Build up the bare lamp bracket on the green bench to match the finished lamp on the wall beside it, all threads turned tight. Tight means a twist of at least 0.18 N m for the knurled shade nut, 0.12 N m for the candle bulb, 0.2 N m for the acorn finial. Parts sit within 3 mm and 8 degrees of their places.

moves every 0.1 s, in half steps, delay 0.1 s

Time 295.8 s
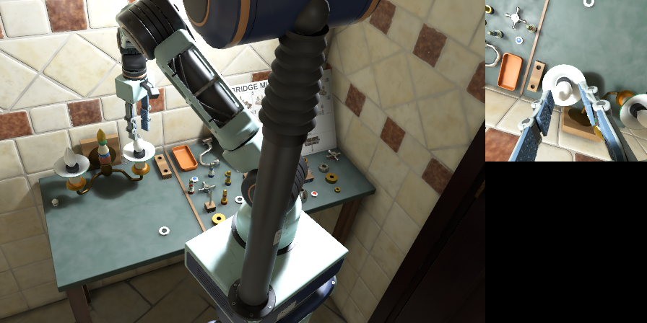C541 R445695500499600500460500408046e473579430

R561484397501420498540
R562496395500418500540
R558502402498424499540
R549504418497434498540
R539502435499448497540
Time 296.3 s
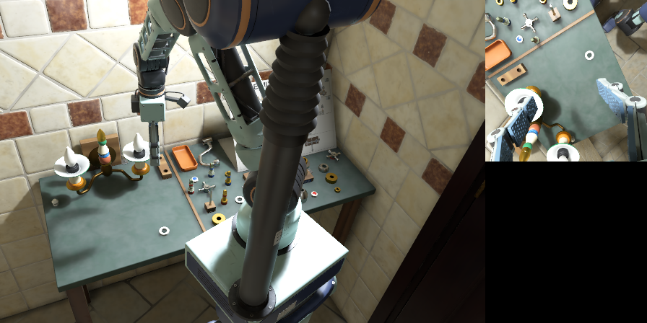C541 R461694474499600500529500404112e492563419

R530502452499466497500
R519502467498484499500
R508502486498494499500
R502500497
hold
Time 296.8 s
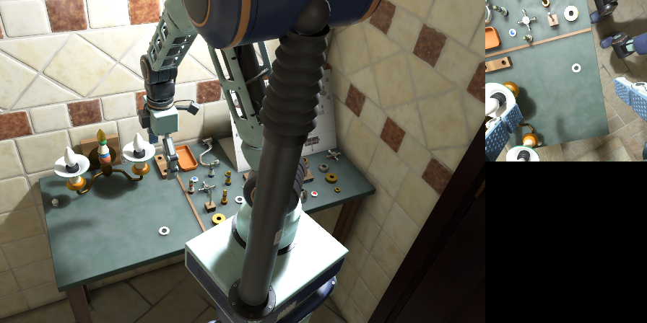C541 R465694467500600500545500411138e498560416

hold
R500500500
hold
hold
hold
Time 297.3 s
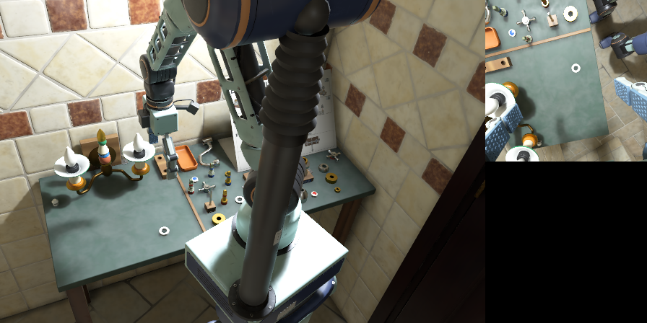C541 R465694467500600500545500410138e498560416

hold
hold
hold
hold
hold
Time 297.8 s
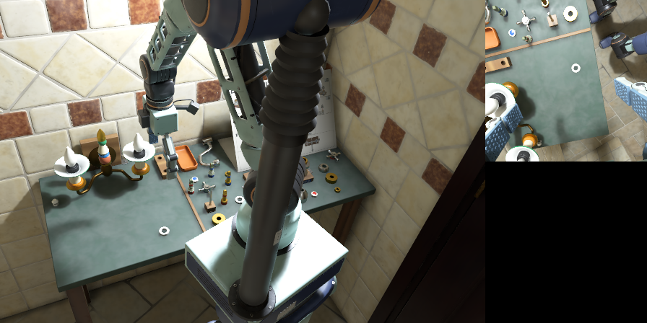C541 R465694467500600500545500410138e498560416

done
